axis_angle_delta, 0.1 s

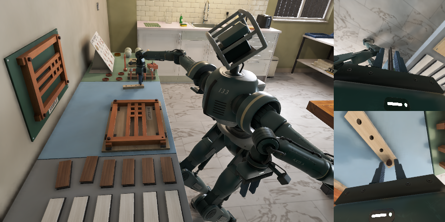R 224 -756 51, 1 0 -100, -55 -84 -1, 27. L 260 418 131, 0 0 -100, 100 -5 0, 28. Base. Camera 736 739 712, -39 -77 -50, -90 42 5

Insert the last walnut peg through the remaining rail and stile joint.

right position: 0.0 0.1 -0.5
base: 0.0 0.0 0.0
